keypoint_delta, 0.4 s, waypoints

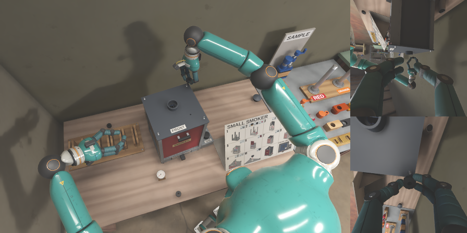R 70 732 630, 0 100 0, -53 0 85, 18, tips 0 -18 145, 12 16 146, -12 18 147. L -205 707 327, 69 39 61, -66 -1 75, 20, tips 0 20 146, 12 -18 147, -12 -18 147. Base. Camera 1109, 1 86 51, 100 -1 0

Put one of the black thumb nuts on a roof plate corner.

R498502500491501513508501486t500512495i500491497m500488496 L500500500497500504503500497t500500499i500500500m500500500 B500500500
